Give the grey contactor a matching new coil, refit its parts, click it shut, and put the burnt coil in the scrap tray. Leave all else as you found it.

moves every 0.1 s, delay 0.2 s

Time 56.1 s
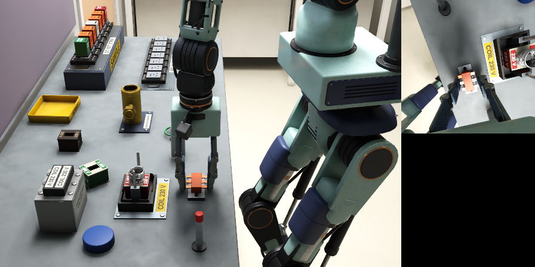C531 R495659470500600500400500501043e513507495

hold
hold
R500493500500500500490
R500484500
R499470500
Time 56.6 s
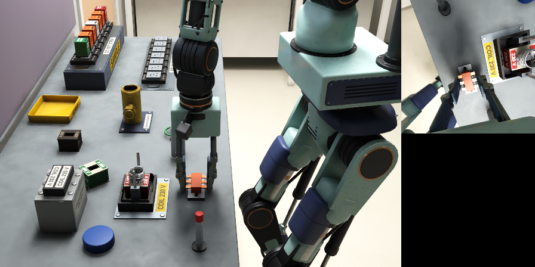C531 R495658470500600500400500501043e513507495

R497458499
R492453498
R485453495
R473460492
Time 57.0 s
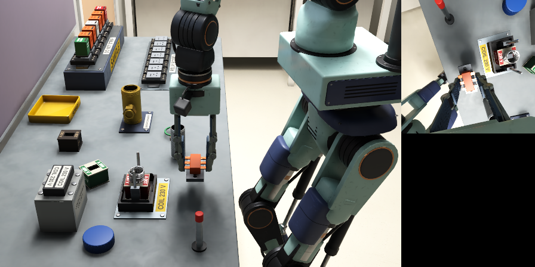C531 R494644470500600500400500501043e519499503

R462471489
R456487487
R455498487
R462506490
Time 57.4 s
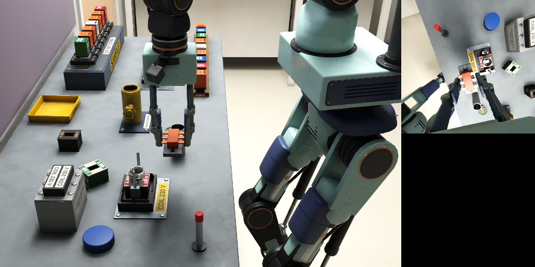C531 R478628466501600501400501501043e520496510

R471509493
R483510495
R493508497
R498504499
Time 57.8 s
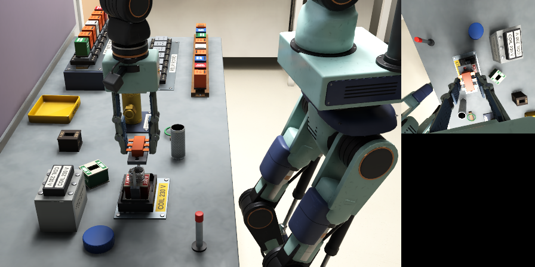C531 R466631462501600501400501501043e513502508

hold
hold
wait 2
R500501500
R500503500
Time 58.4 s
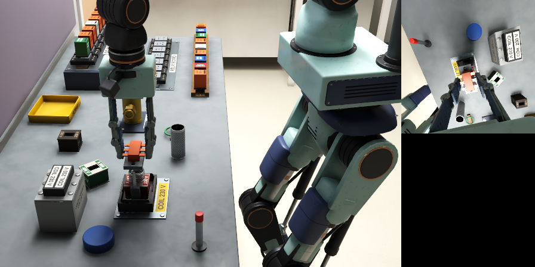C531 R465633462500600500400500501043e511504507

R500504500
R500504500
R500505500
R500505500
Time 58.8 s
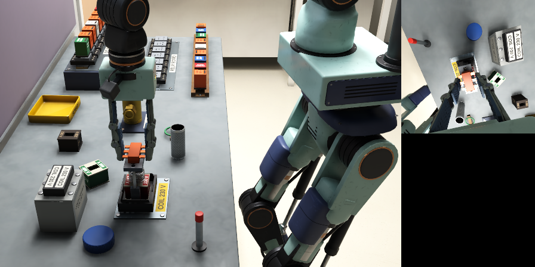C531 R465634462500600500400500501043e510504507

R500505500
R500504500499500500500
R500504500
R500504500
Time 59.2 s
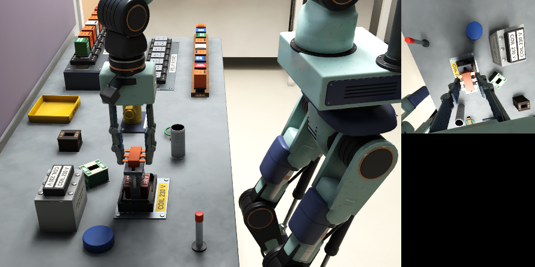C531 R465637462500600500400500501043e509506506

R500505500
R500505500
R500505500
R500504500
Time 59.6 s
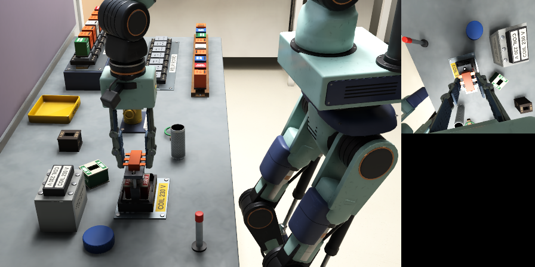C531 R465639462500600500400500501043e508506506

R500502500
R500501500
hold
hold
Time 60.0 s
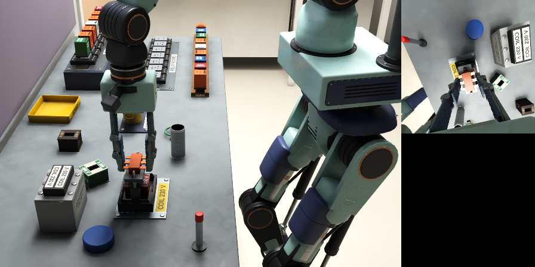C531 R465641462500600500400500501043e508507505

R500501500500500500517
hold
R500500500
R501497500
R501491500
R498485499500500500534
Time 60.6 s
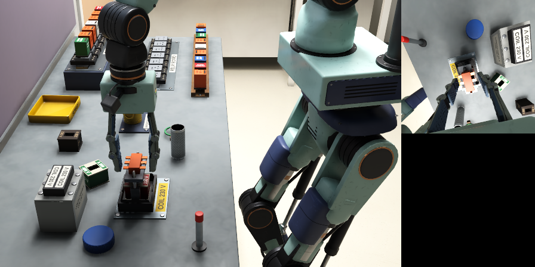C531 R465641462500600500400500501060e508507505

R487479495
R474476490
R462484486
R454493483
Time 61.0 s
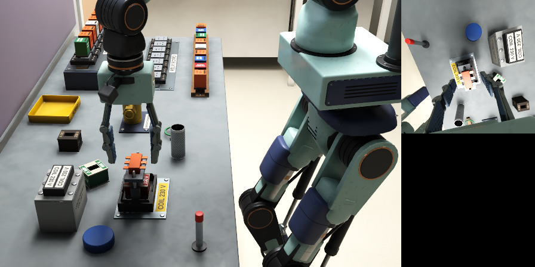C531 R463634461500600500400500501077e509505507

R452499481
R454501482
R462502485
R469503488500501501500
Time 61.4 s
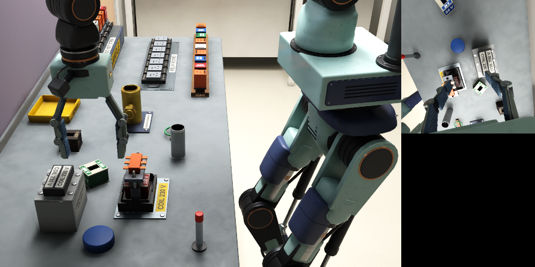C531 R444629454501600500400501501094e501515503

R480504492
R491506496
R497504499
hold
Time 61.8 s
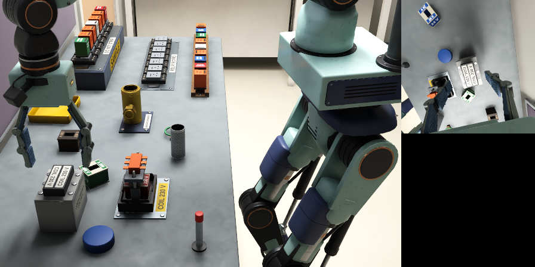C531 R430631449501600500400501502094e494528498

hold
hold
hold
R500507500
R500515500
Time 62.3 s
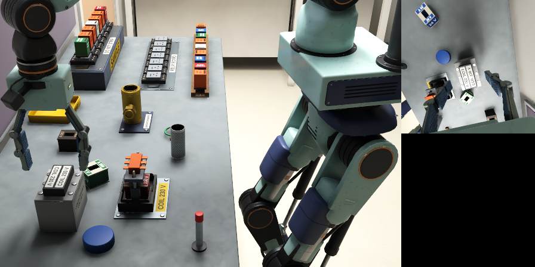C531 R429632449500600500400500502094e494529498

R500525500
R499530500
R499530500
R500525500
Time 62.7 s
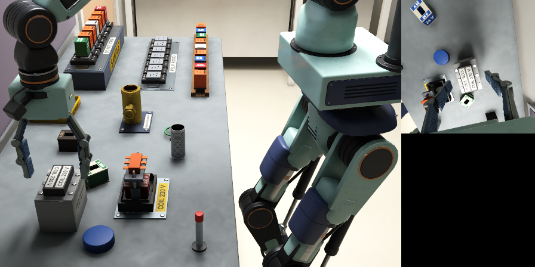C531 R429640449500600500400500502094e492534497

R501518500
R500510500
R500504500
R500501500
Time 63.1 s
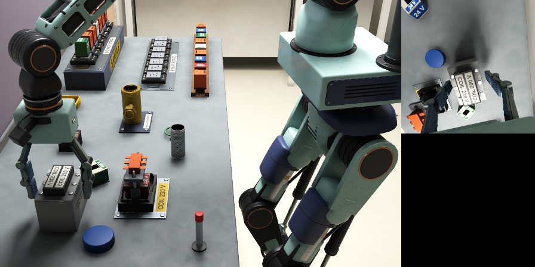C531 R429650449500600500400500502094e491538496

hold
R500500500500500500462
hold
hold
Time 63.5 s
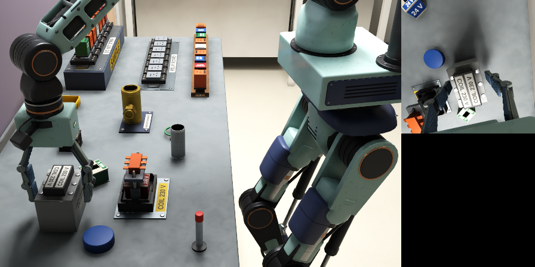C531 R429650449500600500400500502094e491539496

hold
hold
hold
hold
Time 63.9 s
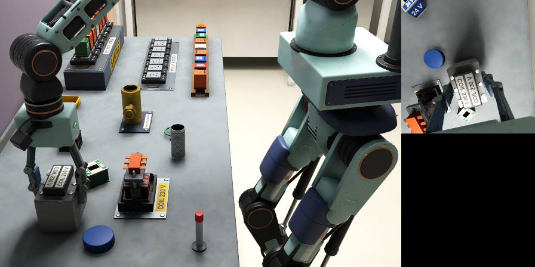C531 R429650449500600500400500502070e491539496

hold
hold
hold
R499492500
R500481500
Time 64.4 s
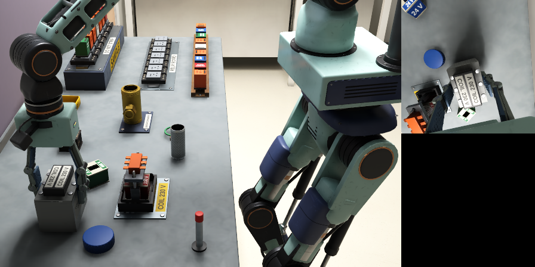C531 R429650449500600500400500502069e491539496

R502465501
R505454502
R512448505
R521451508
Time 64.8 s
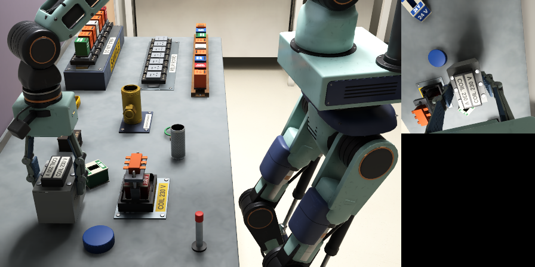C531 R430643449500600500400500502069e492534497

R533462512
R543475516
R549488519
R548498519
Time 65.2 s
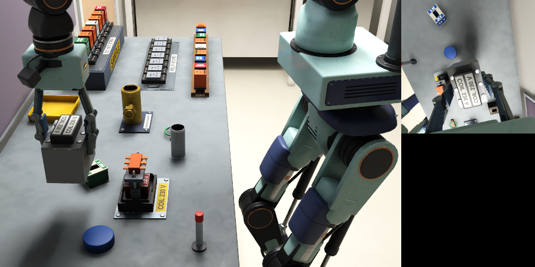C531 R439622452500600500400500502069e501516502

R542505516
R533508513
R520510508
R509509503
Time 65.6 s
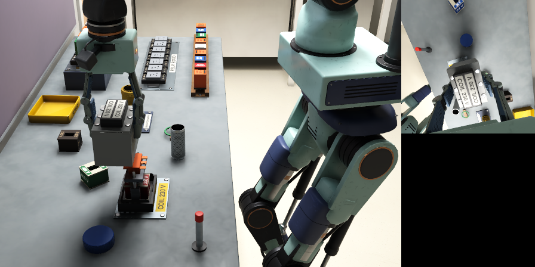C531 R461621461499600500400499502069e515500509

R503506501500499500500
hold
R500499500500500500500
hold
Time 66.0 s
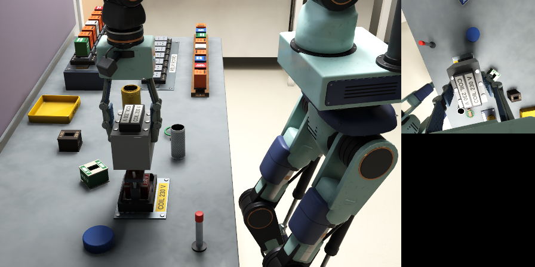C531 R465624462500600500400500501069e515499509

hold
hold
R500506500
R500514500
